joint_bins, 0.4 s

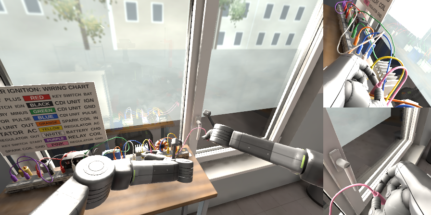R joints 87 46 -90 93 -146 70 -47, 656 -261 113, 56 32 -77, 49 -87 0, 1, tips 17 34 106, 18 57 108, 6 45 65, -10 43 58, -22 41 52. L joints 81 -6 -107 64 -153 111 14, 610 33 59, 89 15 -43, 15 -99 -3, 0, tips 19 -36 106, 18 -57 108, 7 -45 63, -10 -43 56, -22 -42 51. Torso joints 275. Base. Camera 114 -5 547, 90 -3 -43, -3 -100 0

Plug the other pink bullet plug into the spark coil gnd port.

128 128 128 127 128 128 128 0 128 128 128 128 128 128 128 128 128 128 128 128 128 128 128 126 126 127 123 127 126 128 0 128 128 128 128 128 128 128 128 128 128 128 128 128 128 128 128 128 128 128
